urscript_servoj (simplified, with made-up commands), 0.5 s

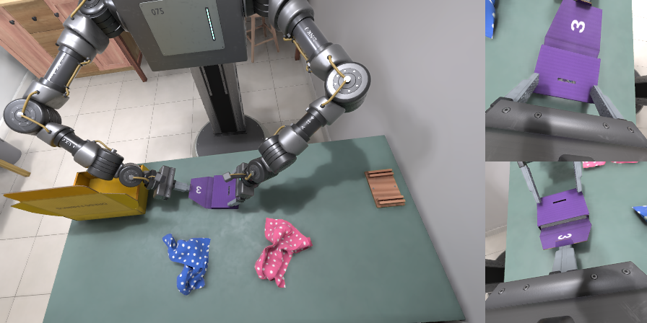R joints 74 36 -111 96 -19 10 -120, 510 -74 44, 5 75 -66, 100 -6 0, 0. L joints 79 29 -109 91 -36 9 -122, 520 82 37, -3 -58 -82, -100 5 0, 100. Torso joints 652. Camera 819 200 813, -47 -9 -88, 3 99 -11
right: servoj([1.2991, 0.6200, -1.9358, 1.6670, -0.3245, 0.1690, -2.1014])
right: rq_move(255)
left: servoj([1.3740, 0.5134, -1.9028, 1.5908, -0.6244, 0.1570, -2.1339])
left: rq_move(23)
set_torso([0.652])

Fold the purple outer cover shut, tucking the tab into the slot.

right: servoj([1.3831, 0.4891, -1.9191, 1.6875, -0.4596, 0.0562, -1.9552])
left: servoj([1.3627, 0.5031, -1.9070, 1.5764, -0.6197, 0.1540, -2.1386])
